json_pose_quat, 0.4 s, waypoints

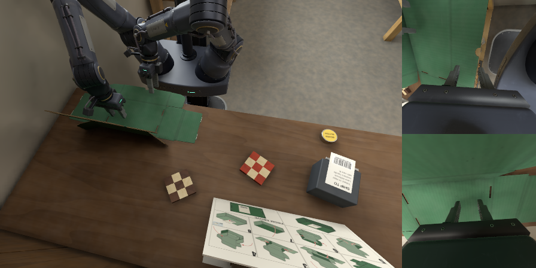R 417 -188 874, 0 -1 -100, -2 -100 1, 40. L 254 -87 872, 34 -1 -94, -94 1 -34, 44. Base. Camera 776 260 1548, -44 -12 -89, -20 98 -4
{"right": {"position": [0.417, -0.188, 0.874], "rotation": [0.004, 1.000, -0.008, -0.002], "gripper": 0.040}, "left": {"position": [0.254, -0.087, 0.872], "rotation": [0.120, -0.692, 0.701, -0.124], "gripper": 0.044}, "base": [0.000, 0.000, 0.000]}

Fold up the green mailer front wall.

{"right": {"position": [0.413, -0.185, 0.850], "rotation": [-0.002, 1.000, -0.012, -0.001]}, "left": {"position": [0.260, -0.085, 0.847], "rotation": [0.124, -0.688, 0.704, -0.124]}}
